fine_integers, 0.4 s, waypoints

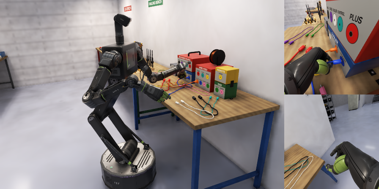R 457 -358 1021, 43 67 -61, 84 -55 -1, 19, tips 15 23 124, 15 71 125, 6 43 74, -10 40 66, -22 39 59. L 432 621 855, 41 37 -83, 66 -75 -1, 0, tips 11 -53 118, 16 -59 125, 7 -46 63, -10 -43 56, -22 -42 51. Base. Camera 722 -1471 1457, -33 88 -34, 94 33 -5
45702,-35775,102053,-21940,-11765,-10715,1911,1495,2296,12449,1528,7091,12522,612,4323,7422,-977,4003,6601,-2158,3874,5941,43211,62095,85524,-26368,-9874,-7937,0,1145,-5340,11799,1573,-5904,12454,667,-4553,6254,-1045,-4270,5642,-2185,-4166,5116,0,0,0

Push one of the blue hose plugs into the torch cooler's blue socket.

45934,-35662,101983,-21956,-11769,-10689,1883,1488,2321,12402,1521,7100,12526,653,4342,7372,-985,4008,6537,-2140,3868,5941,43251,62107,85788,-26385,-9541,-8304,34,1548,-4720,11910,1780,-4575,11950,667,-4453,6554,-1045,-4170,6042,-2085,-3966,5616,26,8,-15
